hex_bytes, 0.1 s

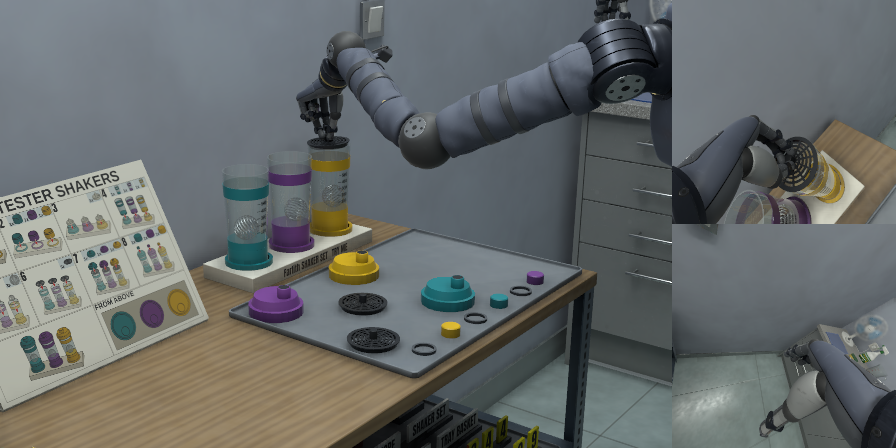R 568 289 2206, 0 100 0, -22 0 98, 96, tips 15 -12 123, 21 106 124, 4 106 125, -13 107 122, -28 104 102. L -20 502 2110, 3 100 10, 54 7 -84, 2, tips 15 -36 124, 25 -55 126, 6 -51 124, -10 -43 56, -22 -41 51. Base. Camera 738, 0 31 95, 100 0 0

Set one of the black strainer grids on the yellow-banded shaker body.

800800800800800800000800800800800800800800800800800800800800800800803805813800800800FFF800800800800800800800800800800800800800800800800800800
